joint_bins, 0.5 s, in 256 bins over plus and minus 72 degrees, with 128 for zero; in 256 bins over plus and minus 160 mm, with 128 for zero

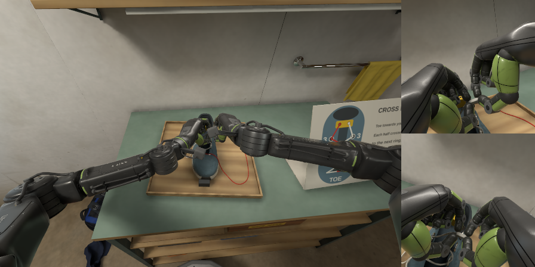R joints 73 39 -87 115 19 -60 96, 538 -40 140, 31 36 -88, 94 1 33, 0, tips 17 35 107, 19 51 108, 6 45 62, -10 43 56, -22 42 51. L joints 51 33 -74 110 -11 -44 100, 539 -24 138, 45 -59 -67, -82 3 -57, 0, tips 17 -37 107, 19 -54 109, 7 -44 74, -10 -40 66, -21 -39 60. Torso joints 382. Base. Camera 104 1 574, 71 1 -71, 2 -100 0

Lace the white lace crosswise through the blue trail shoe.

128 128 128 128 128 128 128 0 128 129 127 128 129 128 128 128 128 128 128 128 128 128 128 128 128 128 128 128 128 128 0 130 113 118 131 140 119 128 128 124 128 128 124 129 127 124 128 128 128 128
